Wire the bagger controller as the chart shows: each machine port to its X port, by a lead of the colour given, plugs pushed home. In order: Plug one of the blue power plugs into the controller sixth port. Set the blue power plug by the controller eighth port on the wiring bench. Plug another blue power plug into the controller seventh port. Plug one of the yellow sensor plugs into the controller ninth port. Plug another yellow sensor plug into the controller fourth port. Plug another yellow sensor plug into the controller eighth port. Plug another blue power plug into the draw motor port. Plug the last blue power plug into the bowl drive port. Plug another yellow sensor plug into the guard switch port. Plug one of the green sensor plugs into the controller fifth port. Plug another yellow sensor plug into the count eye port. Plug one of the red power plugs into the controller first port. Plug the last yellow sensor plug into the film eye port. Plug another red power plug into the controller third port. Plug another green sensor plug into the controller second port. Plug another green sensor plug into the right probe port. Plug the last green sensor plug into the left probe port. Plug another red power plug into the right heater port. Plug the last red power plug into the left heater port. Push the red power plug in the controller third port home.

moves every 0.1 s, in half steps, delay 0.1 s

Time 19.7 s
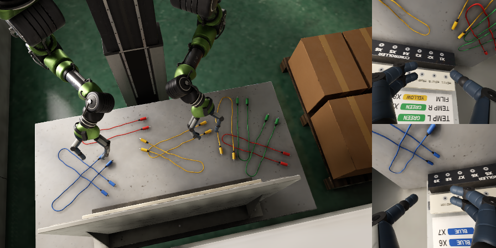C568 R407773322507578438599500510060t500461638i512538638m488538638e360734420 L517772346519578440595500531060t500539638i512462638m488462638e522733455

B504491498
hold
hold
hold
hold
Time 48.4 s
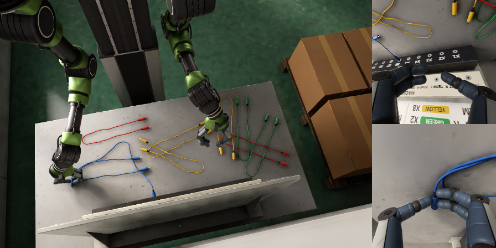C568 R370827310506597479595500530005t500490628i512512630m488512631e394744407 L523775336492585447599500485024t500521629i512480631m488480631e485735450

hold
hold
R502500499
hold
hold
hold
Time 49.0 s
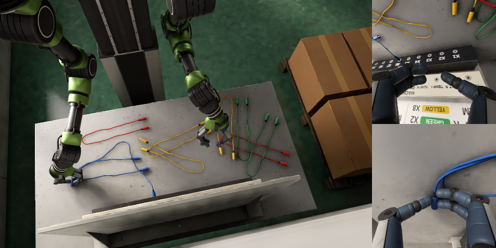C568 R370827309506597479595501530005t500490628i512512630m488512631e394744407 L523775336492585447599500485024t500521629i512480631m488480631e485735450

hold
Rt500503498i500497498m500495497
Rt500495500i500504499m500503498
Rt500489501i500508500m500508499
Rt500489502i500509501m500509500
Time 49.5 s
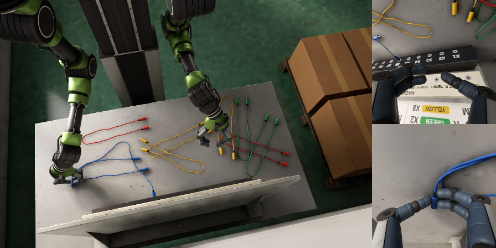C568 R370827309506597479595500530009t500487628i512514630m488513630e394744407 L523775336492585447599500485024t500521629i512480631m488480631e485735450

Ri500506501
hold
Rt500499500i500502500m500501500
hold
hold
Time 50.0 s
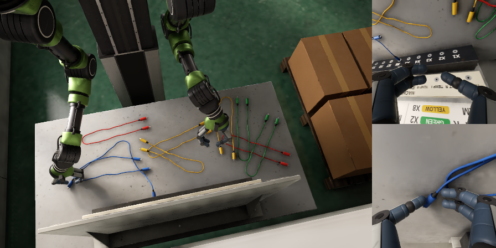C568 R370827309506597479595500530026t500478630i512521630m488521631e394744407 L523775336492585447599500485024t500521629i512480631m488480631e485735450

hold
hold
hold
R501492502
R501484502i500500501
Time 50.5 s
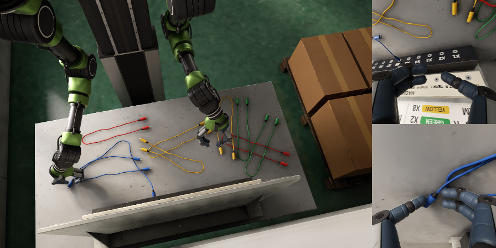C568 R370827309506597479595500530027t500478630i512521630m488521631e394744407 L523775336492585447599500485024t500521629i512480631m488480631e485735450

R500470500
R500462500
R498454501i500499500
R498454501
R500466500
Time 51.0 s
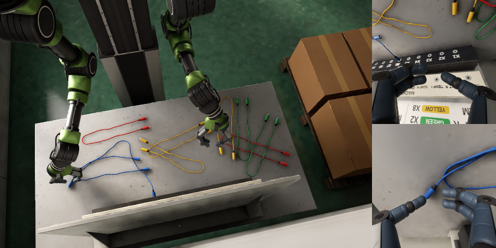C568 R370820309506597479595501530026t500478630i512521631m488521631e394744409 L523775336492585447599500485024t500521629i512480631m488480631e485735450

R500480500
hold
hold
hold
R503480501t500501500 L486500497500510500500
R509458503500498500500m500499500 L475500495500520500500
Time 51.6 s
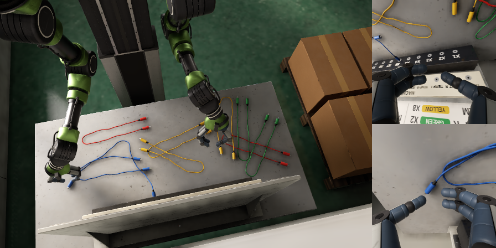C568 R370817309506597479595500530026t500478630i512521631m488521631e394743410 L523775336492585447599500485024t500521629i512480631m488480631e485735450

R529442507500490500500 L463500492500532500500
R551440511500482500500 L458500492500540500500
R570456513500470500500 L454498490500544500500
R578476515499460498500 L454498490500544500500
R582494517502454499500 L456498489498540501500
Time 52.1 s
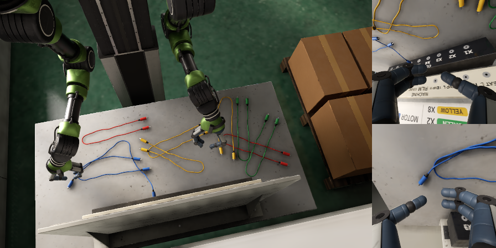C568 R377807311508597479593501538025t500479630i512521631m488520631e391742414 L516775334481585451593500464024t500521629i512480631m488480631e485734450

R583500516501452497500 L462500490498534501500
R583502516501450497500 L474500494498522501500
R583502516499450498500 L485500496500512500500
R583502516499450498500
R583502518499452498500 L498500501
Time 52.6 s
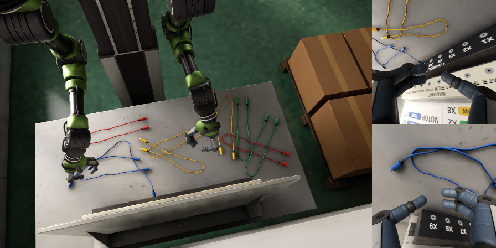C568 R395806314514598483574500567025t500479630i512521631m488520631e384740419 L508775332471585455584499445024t500521629i512480631m488480631e486735449

R583504518502452499500
R583502516502452499500
R583504516501450497500
R583502516499450498500
R583504516499450498500
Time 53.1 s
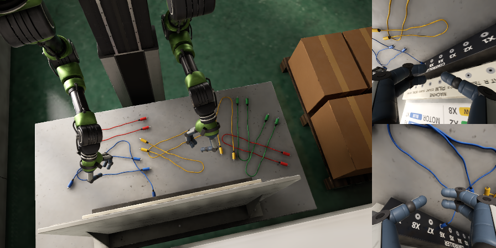C568 R412807317519598490547500588025t500479630i512521631m488520631e376740417 L508775333471585456583500444024t500521629i512480631m488480631e486735449

R583502516500452500500
R583502516502452499500
R585502514502452499500
R585502514501452497500
R586504516501452497500
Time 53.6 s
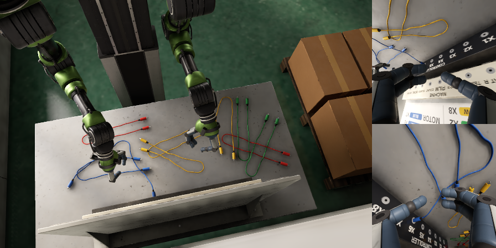C568 R429808320521598497513500599025t500479630i512521631m488520631e372741410 L508775333471585456583500445024t500521629i512480631m488480631e486735449

R585506517501454497500
R585510517501458497500
R571522515500470500500
R553530510500482500500
R531526506
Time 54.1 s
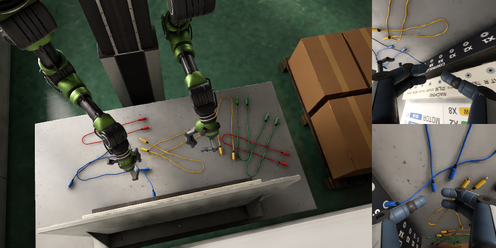C568 R447810324522597504482500598025t500479630i512521631m488520631e373744401 L508775332471585456583500445024t500521629i512480631m488480631e486735449

hold
R504504502
hold
R499500503
hold
hold
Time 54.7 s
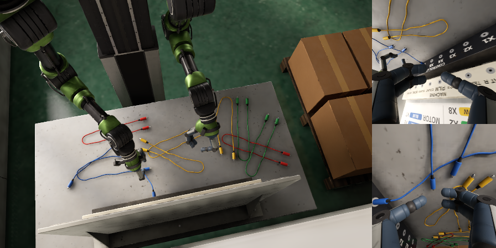C568 R451813324522597505479500598025t500479630i512521631m488520631e374745399 L508775332471585456583500444024t500521629i512480631m488480631e486735449

hold
L499500498
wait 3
R496522501500488500500
R494544502500480500500t500504498i500497498m500497499
R494558502500476500500t500502500i500497500m500498500
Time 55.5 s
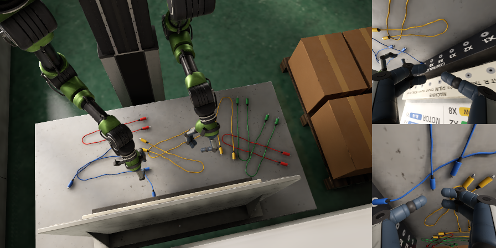C568 R451814325522597505478500597025t500479630i512521631m488520631e374745399 L508775332471585456583500445024t500521629i512480631m488480631e486735449

R494558502499480498500t500505498i500496499m500496499
R497550502499486498500t500499500i500500501m500500501
R498542501t500499501i500500501
R498532501500498500500i500501500
R498524501
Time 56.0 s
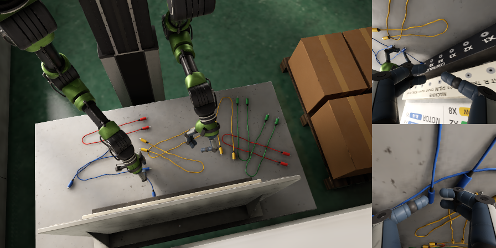C568 R450825325521597508465500594020t500481629i512518631m488518631e376745398 L508775332471585456583500445024t500521629i512480631m488480631e486735449

hold
hold
Ri500500501
hold
hold
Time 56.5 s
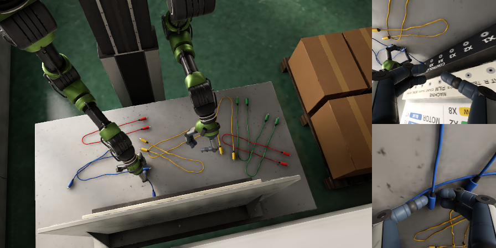C568 R450828325521597508465500594020t500481629i512518630m488518631e377745398 L508775332471585456583500445024t500521629i512480631m488480631e486735449

hold
Rt500504500i500497501m500495500
Rt500505500i500496501
Rt500505500i500496501m500494500
Rt500505500i500496501m500494500
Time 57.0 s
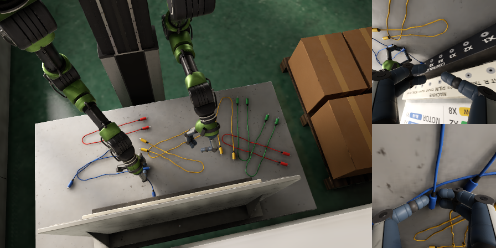C568 R450828325521597508465500594015t500484629i512516630m488515631e377745398 L508775332471585456583500445024t500521629i512480631m488480631e486735449

Rt500505500i500496501m500494500
Rt500499500i500501500m500497499
Rt500504497i500497499m500496497
Rt500508495i500494498m500493496
Rt500512494i500492497m500491495
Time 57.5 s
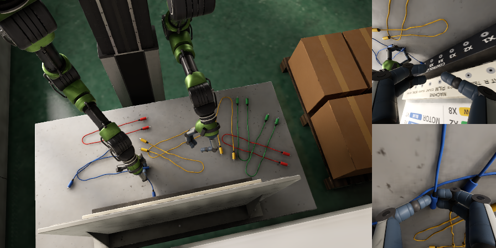C568 R450828325521597508465500594008t500486629i512513630m488511631e377745398 L508775332471585456583500445024t500521629i512480631m488480631e486735449

R500502500
Rt500510494
hold
hold
hold
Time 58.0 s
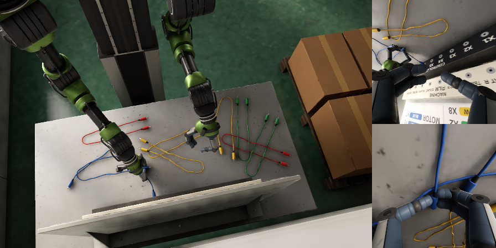C568 R450828325521597508465500594005t500489628i512512630m488511631e377745397 L508775332471585456583500444024t500521629i512480631m488480631e486735449

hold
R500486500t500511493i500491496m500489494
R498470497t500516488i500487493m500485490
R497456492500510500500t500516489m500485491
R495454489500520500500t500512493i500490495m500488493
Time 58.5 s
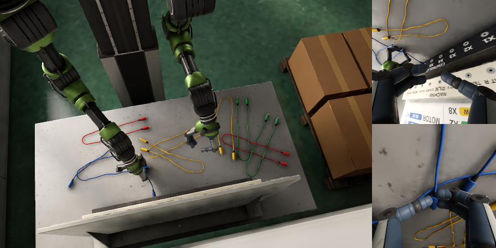C568 R450826325521597508465500594005t500490627i512512630m488511631e377745398 L508775332471585456583500445024t500521629i512480631m488480631e486735449

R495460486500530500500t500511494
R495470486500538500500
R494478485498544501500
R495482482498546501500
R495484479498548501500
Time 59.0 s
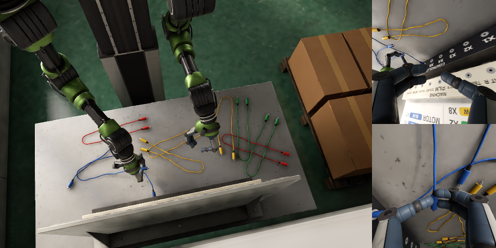C568 R448819322522597503485500599003t500490627i512511630m488511632e376745398 L508775332471585456583500445024t500521629i512480631m488480631e486735449

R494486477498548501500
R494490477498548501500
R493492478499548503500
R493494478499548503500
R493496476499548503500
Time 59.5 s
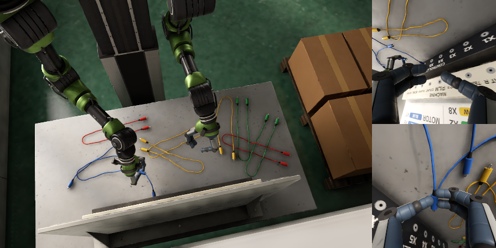C568 R447816317521598495520501598003t500490627i512511630m488511632e377746395 L508775332471585456583500445024t500521629i512480631m488480631e486735449

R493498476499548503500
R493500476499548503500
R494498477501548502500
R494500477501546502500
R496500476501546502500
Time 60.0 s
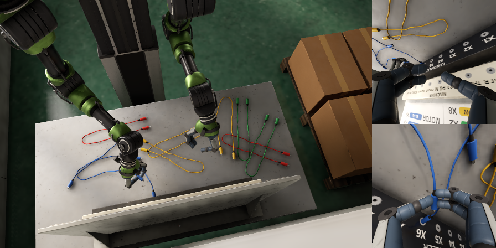C568 R446816312517598488552501585003t500490627i512511630m488511632e382747390 L508775332471585456583500445024t500521629i512480631m488480631e486735449

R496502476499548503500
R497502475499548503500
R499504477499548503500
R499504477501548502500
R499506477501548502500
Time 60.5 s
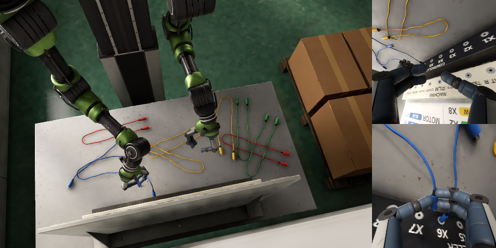C568 R445816307511598484578502563003t500490627i512511630m488511632e389747384 L508775332471585456583500445024t500521629i512480631m488480631e486735449

R499508474501546502500
R500512471501544502500
R501514470501532502500
R502516472
R502512479500508500500
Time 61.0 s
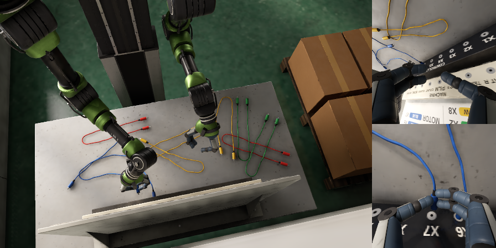C568 R445818301505598482593502536003t500490627i512511630m488511632e398747376 L508775332471585456583500445024t500521629i512480631m488480631e486735449

hold
hold
hold
R499498503
hold
hold
